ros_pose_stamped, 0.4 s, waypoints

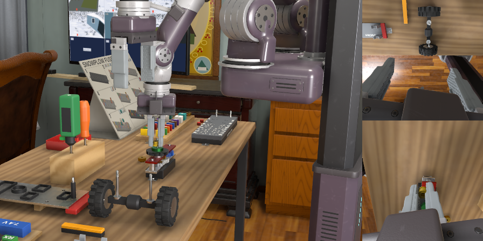R 286 213 116, 0 2 -100, 90 43 1, 14. L 199 461 315, -1 0 -100, 0 -100 0, 92. Base. Camera -332 1338 461, 43 -88 -22, -90 -44 2
right_pose: {position: {x: 0.2860, y: 0.2135, z: 0.1162}, orientation: {x: -0.532, y: -0.847, z: -0.008, w: 0.002}}
right_gripper: {position: 0.0137}
left_pose: {position: {x: 0.1993, y: 0.4607, z: 0.3146}, orientation: {x: 1.000, y: 0.000, z: -0.004, w: 0.002}}
left_gripper: {position: 0.0922}
base: {forward: 0.0000, left: 0.0000, turn_left: 0.000}

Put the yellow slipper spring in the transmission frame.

right_pose: {position: {x: 0.3119, y: 0.1579, z: 0.1390}, orientation: {x: -0.532, y: -0.847, z: -0.003, w: 0.001}}
right_gripper: {position: 0.0000}
left_pose: {position: {x: 0.1996, y: 0.4601, z: 0.3149}, orientation: {x: 1.000, y: 0.000, z: -0.004, w: 0.002}}
base: {forward: 0.0001, left: 0.0001, turn_left: 0.000}
